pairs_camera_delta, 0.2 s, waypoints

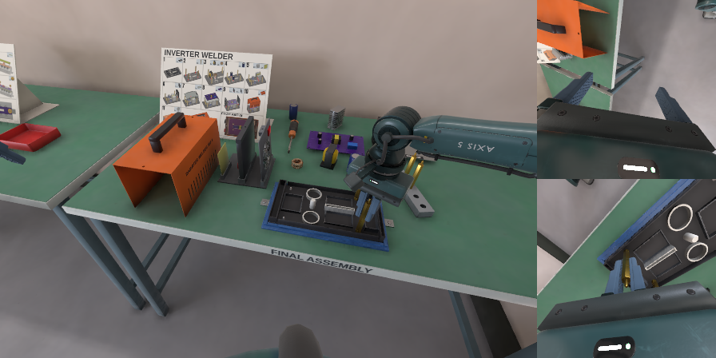R 214 75 553, 0 76 65, -75 -43 50, 12. L -377 22 328, 6 41 91, -26 89 -38, 110. Base. Head 6 41. Camera 1298, 0 -76 -65

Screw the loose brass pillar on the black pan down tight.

R: position x=+0 y=+0 z=+0 rotation rx=+0.0 ry=+21.2 rz=+17.5 grip=-3 | L: position x=+0 y=+0 z=+0 | base forward=+0 left=+0 turn_left=+0.0
